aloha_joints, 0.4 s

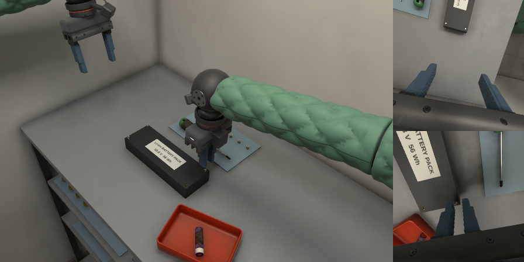R joints 71 42 -90 95 75 -79 2, 800 -199 74, 0 0 -100, 80 -60 0, 15. L joints 76 26 -76 70 87 -91 -83, 944 109 229, -12 -16 -98, -81 58 0, 74. Torso joints 843. Base. Camera 208 -237 698, 74 8 -67, 14 -99 4
[1.334, 0.461, -1.324, 1.227, 1.520, -1.597, -1.455, 0.68, 1.248, 0.731, -1.572, 1.658, 1.302, -1.371, 0.028, 0.14, 0.843, 0.000, 0.000, 0.000]

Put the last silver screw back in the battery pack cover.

[1.334, 0.461, -1.324, 1.226, 1.520, -1.597, -1.456, 0.68, 1.279, 0.635, -1.550, 1.398, 1.357, -1.374, -0.145, 0.14, 0.842, 0.000, 0.000, 0.000]
